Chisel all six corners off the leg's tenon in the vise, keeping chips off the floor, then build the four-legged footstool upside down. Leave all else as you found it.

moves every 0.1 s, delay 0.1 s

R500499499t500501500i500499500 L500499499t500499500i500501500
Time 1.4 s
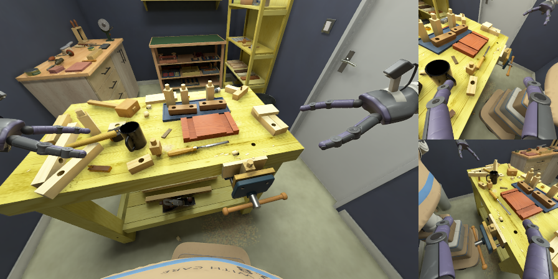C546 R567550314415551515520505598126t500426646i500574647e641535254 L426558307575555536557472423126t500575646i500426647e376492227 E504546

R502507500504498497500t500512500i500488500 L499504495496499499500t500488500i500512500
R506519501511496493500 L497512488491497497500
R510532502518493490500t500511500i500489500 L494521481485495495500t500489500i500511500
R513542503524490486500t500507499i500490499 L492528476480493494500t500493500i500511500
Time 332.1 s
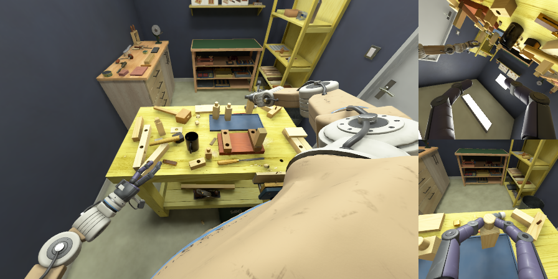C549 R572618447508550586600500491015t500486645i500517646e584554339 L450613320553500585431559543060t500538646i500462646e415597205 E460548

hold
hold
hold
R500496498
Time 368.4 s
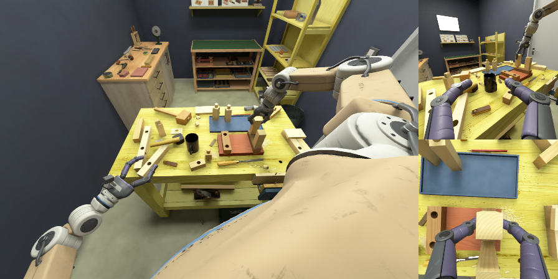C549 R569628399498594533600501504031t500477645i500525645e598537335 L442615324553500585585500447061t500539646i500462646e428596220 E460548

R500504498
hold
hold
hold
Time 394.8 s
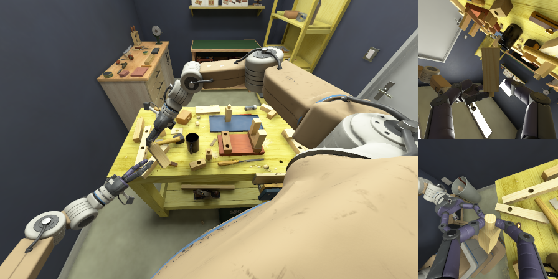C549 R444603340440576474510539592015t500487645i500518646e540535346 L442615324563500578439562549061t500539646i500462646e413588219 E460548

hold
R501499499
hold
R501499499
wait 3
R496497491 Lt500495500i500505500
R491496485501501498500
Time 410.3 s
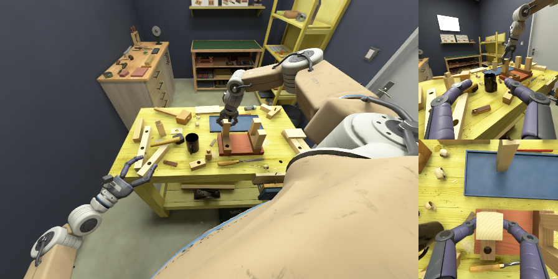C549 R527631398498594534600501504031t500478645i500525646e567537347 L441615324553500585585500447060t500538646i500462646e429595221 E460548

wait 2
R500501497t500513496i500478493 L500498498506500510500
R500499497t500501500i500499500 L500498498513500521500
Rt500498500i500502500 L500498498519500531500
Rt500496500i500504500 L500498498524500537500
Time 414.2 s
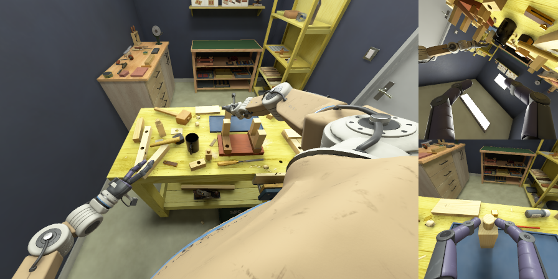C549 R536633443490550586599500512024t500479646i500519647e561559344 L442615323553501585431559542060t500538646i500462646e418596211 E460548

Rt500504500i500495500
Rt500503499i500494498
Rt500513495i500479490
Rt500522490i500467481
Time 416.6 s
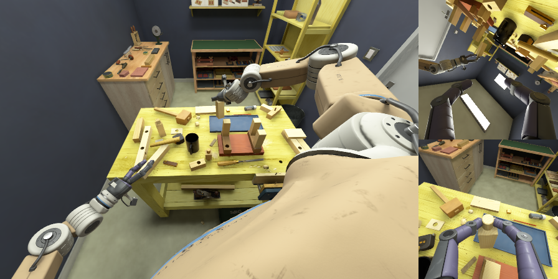C549 R515599413479561577595495530015t500483645i500515646e580532344 L442615323553500585431559542060t500538646i500462646e418596212 E460548

R459500462493490495500
R459500462493489495500
R459499462493490496500
R459499462493490496500
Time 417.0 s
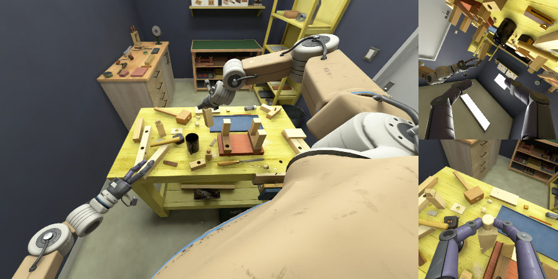C549 R497600397472570566589492545015t500483645i500515646e568529347 L442615323553501585431559542060t500538646i500462646e418596212 E460548

R458499462493490495500e459492501
R458500462493490495500e459490498
R458499462493490496500
R459499462493490496500
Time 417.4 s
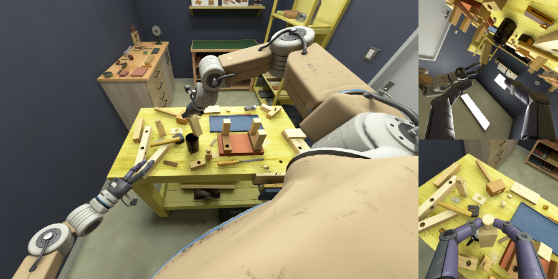C549 R480601381469577555581491559015t500483645i500515646e552525347 L442615323553501585431559542060t500538646i500462646e418596212 E460548

R461499462493490496500
R461500461493489496500
R462500460494490496500
R463499459494490496500
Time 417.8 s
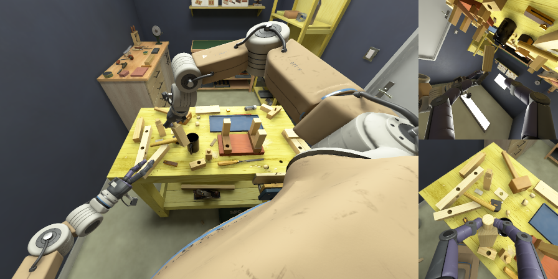C549 R462602365466585541570493571015t500483645i500515646e536523344 L442615323553500585431559542060t500538646i500462646e419596212 E460548

R466498457494490496500
R469498456494491496500
R478498464495493497500
R485498473497495498500
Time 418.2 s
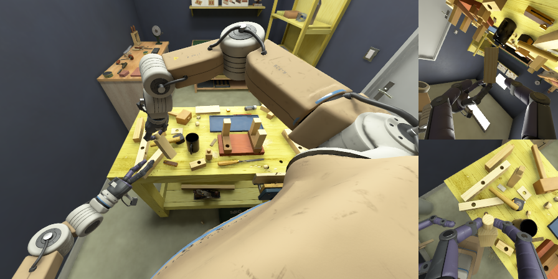C549 R447602347467590529559496581015t500483645i500515646e520522337 L442615323553500585431559542060t500538646i500462646e419596212 E460548

R492498485498497500500
hold
hold
R502499499500500500500
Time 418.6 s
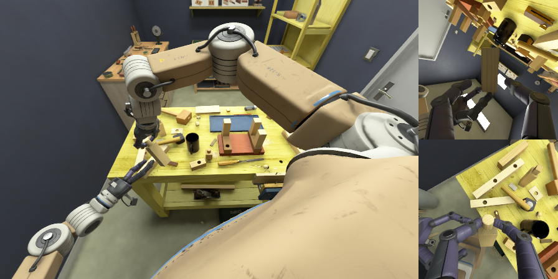C549 R443602340467591524555498584015t500483645i500515646e516522335 L442615323553500585431559542060t500538646i500462646e419596212 E460548

hold
hold
R502499500
L502499499
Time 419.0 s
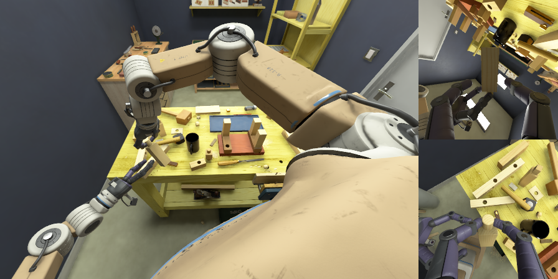C549 R443602340467591524555498584015t500483645i500515646e516522334 L442615323553500585431559542060t500538646i500462646e419596212 E460548

R502499500
hold
hold
R497498492500501499500 Lt500495500i500505500
R493498485500501498500
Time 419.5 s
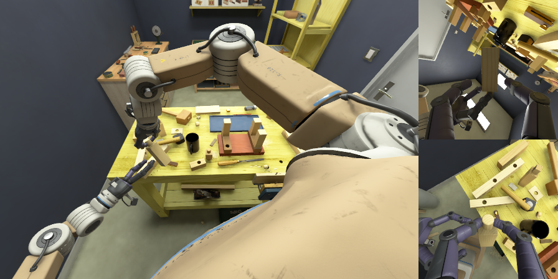C549 R443602340467591524555498584015t500483645i500515646e516523335 L442615324553500585431559542060t500538646i500462646e419596212 E460548

R490498482500501497500
R490498482500502497500 Lt500496500i500505500
R491497482500502498500 Lt500496500i500505500
R492497484500502498500 L501498499t500496500i500505500
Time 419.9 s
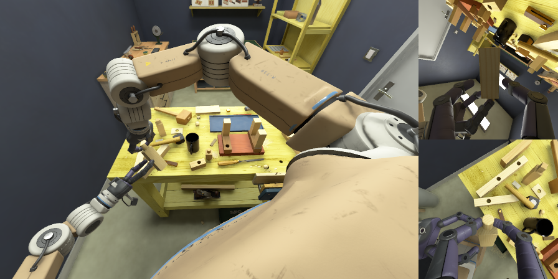C549 R439602334471592525556496582015t500483645i500515646e509522329 L442615324553500585431559542050t500533646i500467646e419596212 E460548

R496498490 Lt500496500i500505500
R500498496 Lt500496500i500505500
Lt500496500i500505500
Lt500496500i500505500
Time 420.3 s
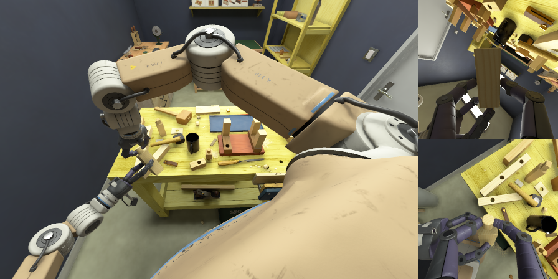C549 R437602330473593525558495581015t500483645i500515646e505522325 L442615324553500585431559542039t500528646i500472646e419596212 E460548

Lt500499500i500505500
Lt500491498i500514496
Lt500481494i500528489
Lt500473489i500537481
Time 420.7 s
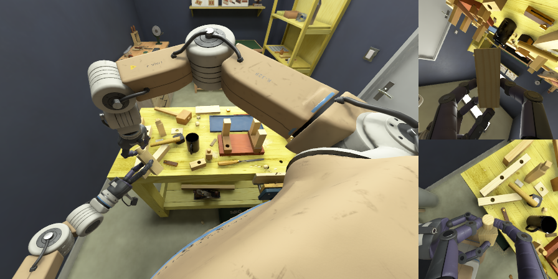C549 R437602330473593525558495581015t500483645i500515646e505522325 L442615324553500585431559542035t500527646i500476647e419596212 E460548

R501499499t500519492i500472486
Rt500507498i500490497 Lt500473488i500538481
Rt500499500i500501500
Rt500497500i500503500
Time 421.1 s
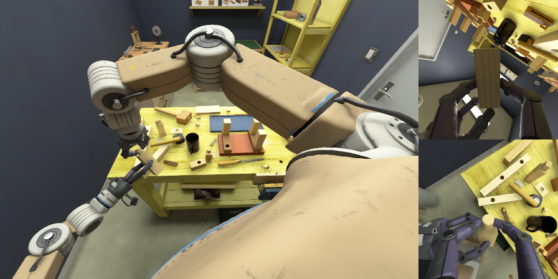C549 R437602330473593525558495581016t500483645i500515646e505522325 L442615324553500585431559542031t500525645i500477646e419596212 E460548

Rt500495500i500504500
Rt500482500i500519500
Rt500479501i500523500
Rt500486500i500518500
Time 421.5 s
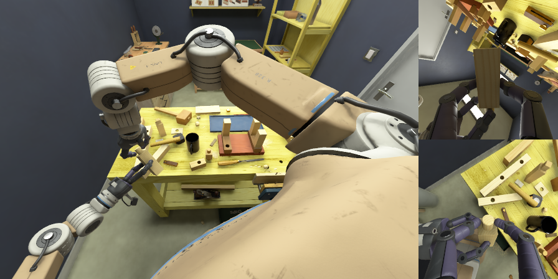C549 R437602330473593525558495581029t500476646i500521647e505522325 L442615324553500585431559542031t500524645i500477646e419596212 E460548

Ri500508500
hold
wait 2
R501496500
R498483502499499500500
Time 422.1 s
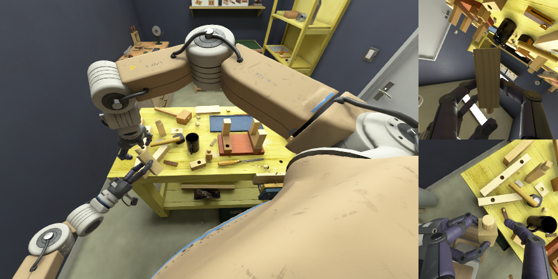C549 R437602330473593525558495581060t500462646i500538647e505522325 L442615324553500585431559542031t500524645i500477646e419596212 E460548

R497471501e501479494 L501498499499500498500
R512472491497497500500e513473503 L501498499494500490500
R529480480496495501500e525474513 L501498499488500480500
R527489484496496501500e520484511 L502498499481500470500
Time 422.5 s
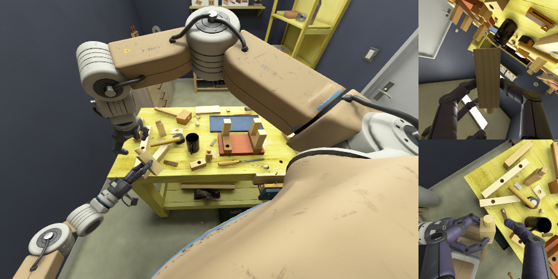C549 R437593329472593523556497583060t500462646i500538647e508515325 L442615324553500585435565540031t500524645i500477646e420596212 E460548

L502498499477500464500
L501498500475500460500
R500500499500500499500 L500499500474500459500
L501498499475500460500
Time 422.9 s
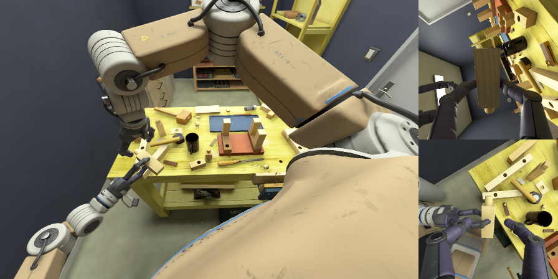C549 R443591325470594518553500585060t500462646i500538647e512510328 L442615324553500585478597513031t500524645i500477646e422596214 E460548

L501498498475500460500
L502498498476500460500
L502498499475500460500
L501498499475500460500
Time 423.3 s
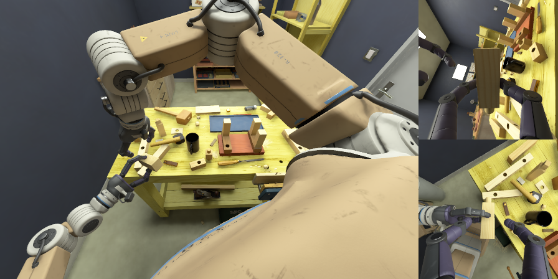C549 R444591325471594519553499585060t500462646i500538647e512510328 L442615324553500585536590477031t500524645i500477646e426597217 E460548

L501498499475500459500
L501498499475500460500
L501498499475500461500
L501498499480500468500
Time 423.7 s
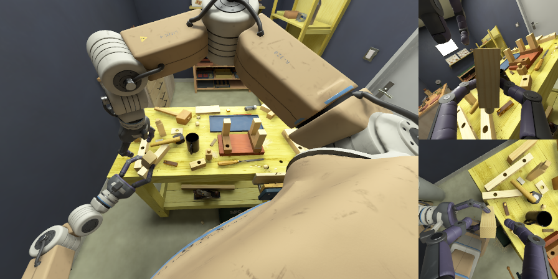C549 R443591325471594519553499585060t500462646i500538647e512510328 L442615324553500585577541452031t500524645i500477646e429596219 E460548

L501498499485500476500
L501498498492500487500
hold
hold
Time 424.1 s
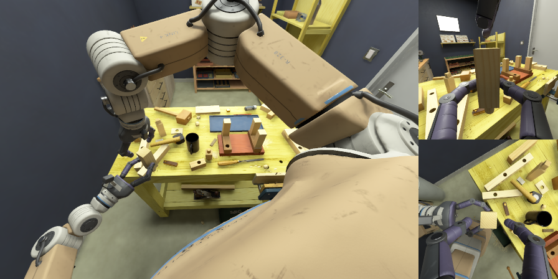C549 R443591325471594519553499585060t500462646i500538647e512510328 L442615324553500585585500447031t500524645i500477646e430596221 E460548

L501498499
hold
R501500499t500505501i500495500
R501509499
R501519499499500501500t500505500i500495500
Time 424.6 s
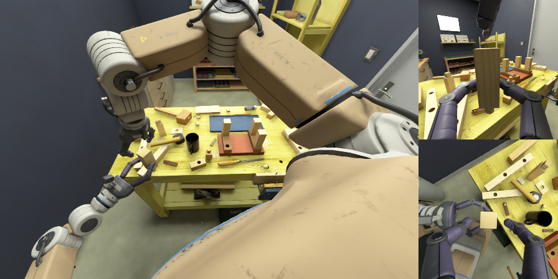C549 R443591325471594519553499585056t500464646i500536647e512510328 L442615324553500585585500447031t500524645i500477646e430596221 E460548

R501523499t500505500i500495500
R502522499t500506500i500495500
R502520499t500505500i500495500
R501518499t500505500i500494500
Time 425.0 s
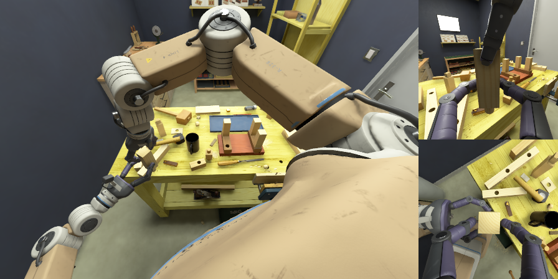C549 R444602325471594518553501585043t500471646i500531647e511516329 L442615324553500585585500447031t500524645i500477646e430596221 E460548

R501511499t500506500i500494500
Ri500494500
Rt500501500i500499500
Rt500510497i500484495
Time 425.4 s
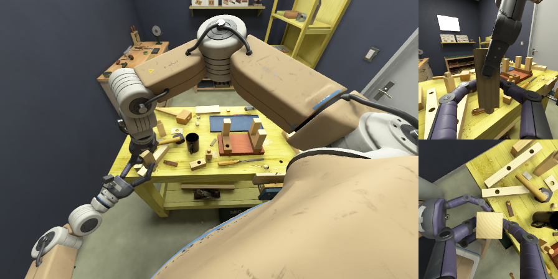C549 R444606325470594518553501585035t500475647i500527647e511519330 L442615324553500585585500447031t500524645i500477646e430596221 E460548

Rt500520492i500470487
Rt500527487i500460480
Rt500527488i500462481
Ri500461481
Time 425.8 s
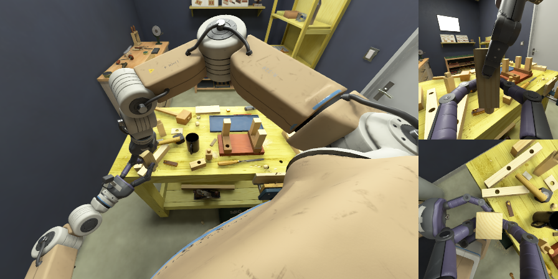C549 R444606325470594518553501585031t500477645i500525646e511519330 L442615324553500585585500447031t500524645i500477646e430596221 E460548

Lt500480493i500530488
Lt500493498i500511497
Lt500501500i500499500
Lt500503500i500497500
Lt500504500i500495500
Lt500513500i500486500
Lt500513500
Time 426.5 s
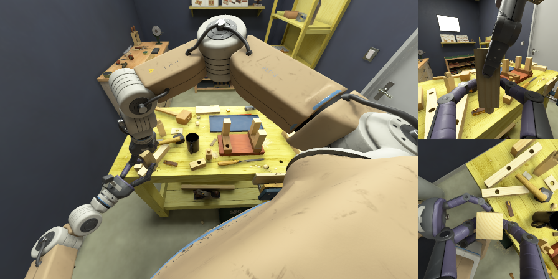C549 R444606325470594518553501585031t500477645i500525646e511519330 L442615324553500585585500447038t500528646i500473646e430596221 E460548

Lt500508500i500491500
hold
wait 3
R502499500
R508499510
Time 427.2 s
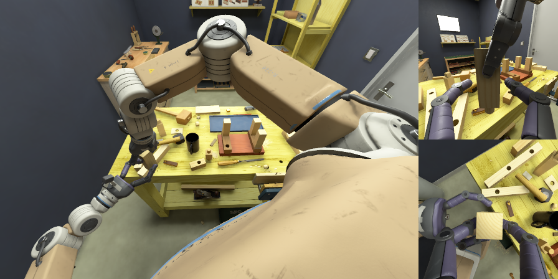C549 R444606325470594518553501585031t500477645i500525646e511519330 L442615324553500585585500447060t500539646i500462647e430596221 E460548

R516498522500501500500
R527498531500504500500
R537498534500508500500
R544498530500513500500
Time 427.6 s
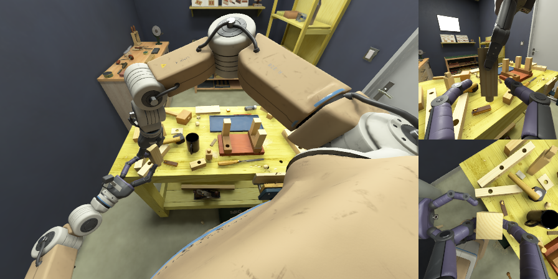C549 R450606333471594518555501583031t500477645i500525646e518519335 L442615324553500585585500447060t500539646i500462647e430596221 E460548

R549498524500518500500
R550498520500521500500
R549498520500522499500
R549499520500522499500
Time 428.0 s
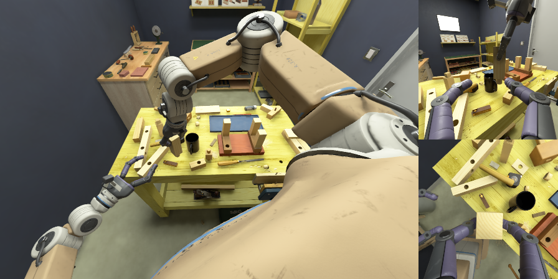C549 R469606345476594525574501568031t500477645i500525646e533519342 L442615324553500585585500447060t500539646i500462647e430596220 E460548

R549499519500522499500e529497506
R550499519500521499500
R549498519501521499500e531495503
R548500520500520499500e530495501
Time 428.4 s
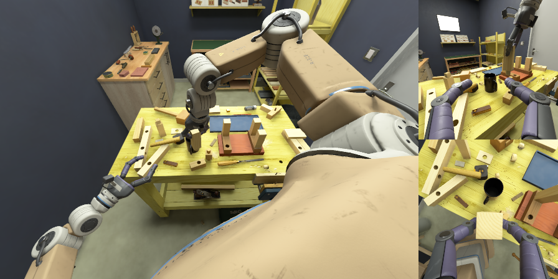C549 R491606355485594531591501541031t500477645i500525646e548518345 L442615324553500585585500447060t500539646i500462647e429596221 E460548

R548502520500518499500e532499500
R548506521500516499500e535506500
R547510522501513499500
R544513523501509500500
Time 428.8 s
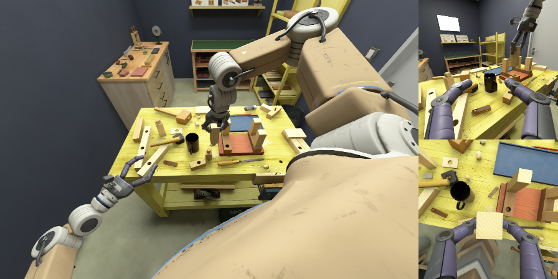C549 R512608364494594533599501515031t500477645i500525646e563518346 L442615324553500585585500447060t500539646i500462647e429596221 E460548

R539517520500506500500
R526519513500504499500
R513520506
R504516501501501500500
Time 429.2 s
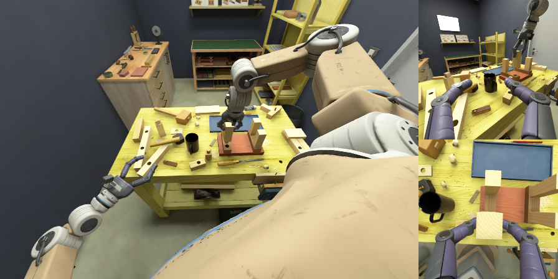C549 R527616373498594533600500504031t500477645i500525646e575525344 L441615324553500585585500447060t500539646i500462647e429596220 E460548

R501511499e501511501
R500504498
hold
hold
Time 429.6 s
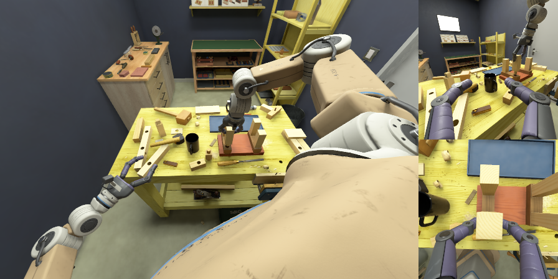C549 R529622374499594534600500503031t500477645i500525646e576529345 L441615324553500585585500447060t500539646i500462647e429595221 E460548

hold
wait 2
R499497498
R498497498 L500498497
hold
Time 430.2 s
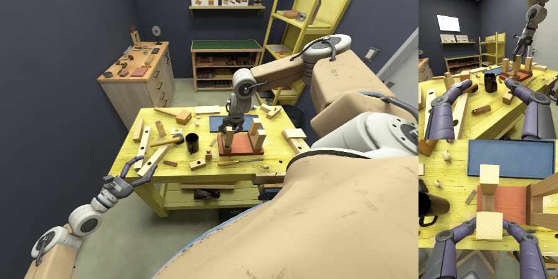C549 R529622374498594534600500503031t500477645i500525646e576529345 L441615324553500585585500447060t500539646i500462647e429595221 E460548

hold
hold
R501500498 L500498498
R501502498
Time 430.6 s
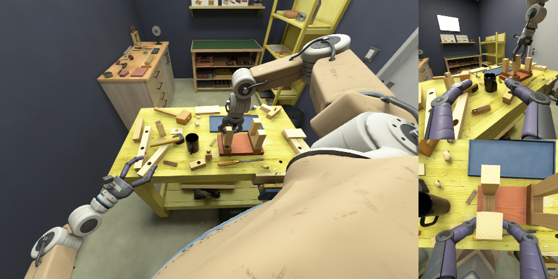C549 R528622374498594534600500504031t500477645i500525646e576529345 L441615323553500585585500447060t500539646i500462647e429596220 E460548

R500503499
R500503499
R500504498
R500504497
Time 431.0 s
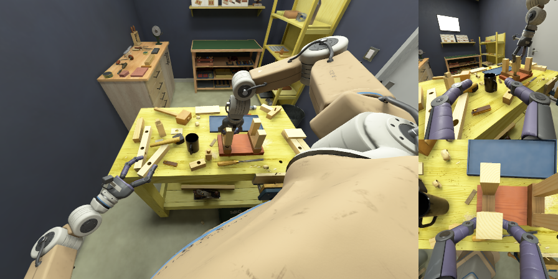C549 R529624374499594534600500503031t500477645i500525646e575530345 L441615323553500585585500447060t500539646i500462647e429596220 E460548

R500504498
R500504498
R500502498
hold
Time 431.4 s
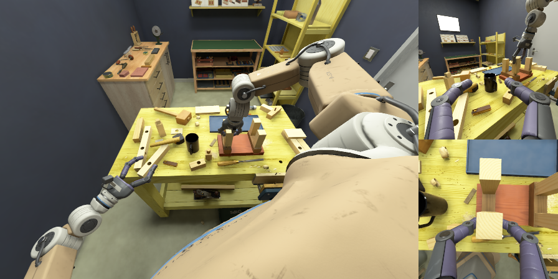C549 R529626374499594534600500503031t500477645i500525646e575531345 L441615323553500585585500447060t500539646i500462647e429596220 E460548

hold
hold
hold
R500499498
R500500498
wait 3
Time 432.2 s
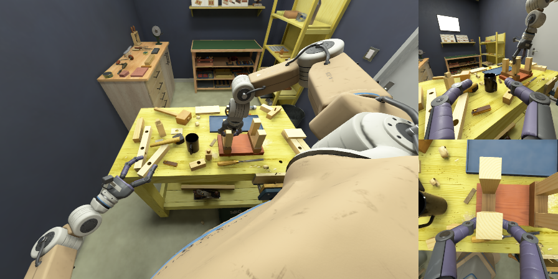C549 R529627374499594534600500503031t500477645i500525646e575531345 L441615323553500585585500447060t500539646i500462647e429596221 E460548

R500501499
R500505499499500500500
R500507498
R500507498
R500506498
